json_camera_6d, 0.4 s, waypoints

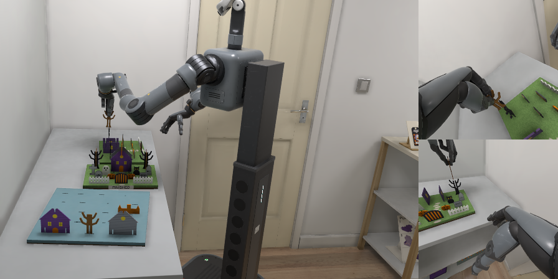R -200 -43 2242, -26 94 -21, -86 -13 49, 96, tips 17 -13 122, 29 106 123, 6 107 125, -18 107 121. L -501 -131 2101, -10 92 37, 16 38 -91, 0, tips 16 -40 123, 24 -54 125, 6 -54 124, -14 -43 56. Base. Camera 764, 9 -94 -32
{"right": {"position": [-0.200, -0.043, 2.242], "rotation": [-0.430, -0.307, -0.849, -0.864, -0.134, 0.486], "gripper": 0.096, "thumb": [0.017, -0.013, 0.122], "index": [0.029, 0.106, 0.123], "middle": [0.006, 0.107, 0.125], "ring": [-0.018, 0.107, 0.121]}, "left": {"position": [-0.501, -0.131, 2.101], "rotation": [0.982, 0.033, 0.188, 0.161, 0.383, -0.910], "gripper": 0.000, "thumb": [0.016, -0.040, 0.123], "index": [0.024, -0.054, 0.125], "middle": [0.006, -0.054, 0.124], "ring": [-0.014, -0.043, 0.056]}, "base": [0.000, 0.000, 0.000]}

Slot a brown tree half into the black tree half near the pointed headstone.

{"right": {"position": [-0.200, -0.043, 2.242], "rotation": [-0.431, -0.306, -0.849, -0.863, -0.135, 0.487], "gripper": 0.096, "thumb": [0.017, -0.013, 0.122], "index": [0.029, 0.106, 0.124], "middle": [0.006, 0.107, 0.125], "ring": [-0.018, 0.107, 0.121]}, "left": {"position": [-0.501, -0.127, 2.103], "rotation": [0.975, 0.001, 0.222, 0.202, 0.415, -0.887], "gripper": 0.000, "thumb": [0.021, -0.067, 0.110], "index": [0.023, -0.036, 0.117], "middle": [0.006, -0.041, 0.117], "ring": [-0.013, -0.043, 0.056]}, "base": [0.000, 0.000, 0.000]}
